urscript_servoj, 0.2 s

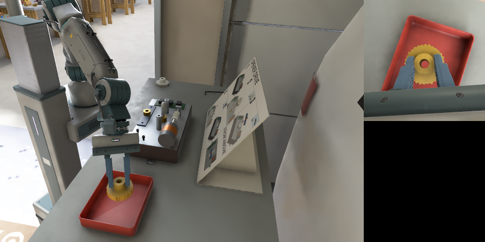R joints 138 38 23 83 -40 36 -137, -324 -566 85, -40 -35 -85, -68 74 1, 29. Torso joints 432. Base. Camera -649 -911 573, 73 40 -55, 50 -86 5
servoj([2.4030, 0.6642, 0.4098, 1.4522, -0.6964, 0.6229, -2.3996])
rq_move(189)
set_torso([0.432])
set_base([0.000, 0.000, 0.0000])

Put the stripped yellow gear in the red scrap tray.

servoj([2.3865, 0.6868, 0.3753, 1.4856, -0.7259, 0.5644, -2.3600])
rq_move(212)
set_base([0.000, 0.000, 0.0002])
